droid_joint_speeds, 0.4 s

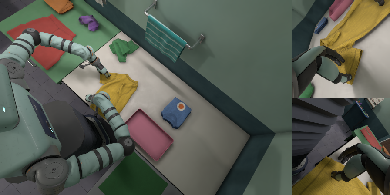R joints 68 25 -82 102 97 -59 -20, 295 78 14, 0 0 -100, -49 87 0, 35, tips 12 15 104, 18 63 105, 3 62 105. L joints 37 64 -49 106 91 -50 -11, 450 213 14, 1 0 -100, -47 88 -1, 34, tips 12 -16 105, 18 -62 105, 3 -63 105. Torso joints 224. Base. Camera 352 -302 1037, 24 21 -95, 84 -54 10

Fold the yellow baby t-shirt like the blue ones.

[0.00, 0.00, 0.00, 0.00, 0.00, 0.00, 0.00, 0.81, -0.001, 0.009, 0.000, 0.001, -0.011, 0.000, 0.000, -0.010, 0.000, 0.00, 0.00, 0.00, 0.00, 0.00, 0.00, 0.00, 0.70, -0.001, -0.012, 0.000, 0.000, 0.013, 0.000, 0.000, 0.013, -0.001, 0.000, 0.000, 0.000, 0.000]
